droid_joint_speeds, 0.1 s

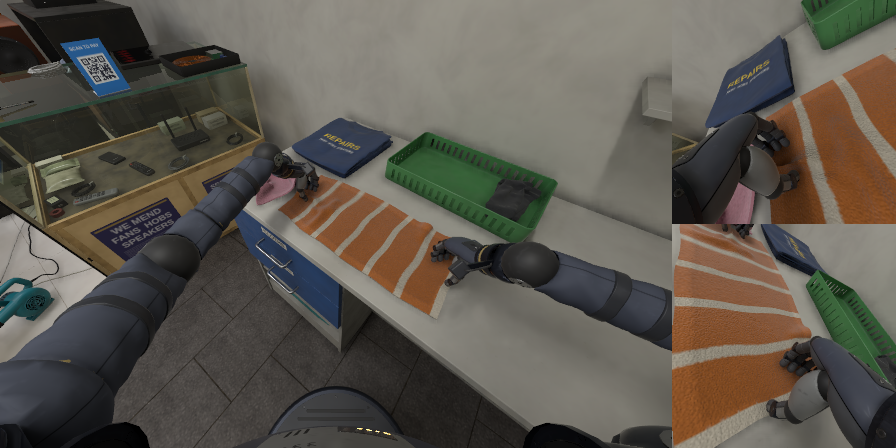R joints 30 75 -51 131 39 -55 54, 436 -265 399, 1 6 -100, 99 16 2, 51, tips 15 14 125, 21 80 125, 4 80 125, -13 81 122, -27 83 109. L joints 60 14 -47 55 52 -58 1, 722 88 399, -2 -11 -99, -89 45 -3, 38, tips 16 -21 124, 21 -73 125, 4 -75 125, -12 -70 122, -28 -72 109. Torso joints 632. Base. Head 0 49. Camera 127 1 922, 66 0 -75, 0 -100 0

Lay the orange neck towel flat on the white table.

[0.00, 0.00, 0.00, 0.00, 0.00, 0.00, 0.00, 0.44, 0.008, -0.010, -0.001, 0.000, 0.000, 0.000, 0.000, 0.000, 0.000, 0.000, 0.000, 0.000, 0.000, 0.000, 0.000, 0.00, 0.00, 0.00, 0.00, 0.00, 0.00, 0.00, 0.60, 0.000, 0.000, 0.000, 0.000, 0.000, 0.000, 0.000, 0.000, 0.000, 0.000, 0.000, 0.000, 0.000, 0.000, 0.000, 0.000, 0.000, 0.000, 0.00, 0.00, 0.00]
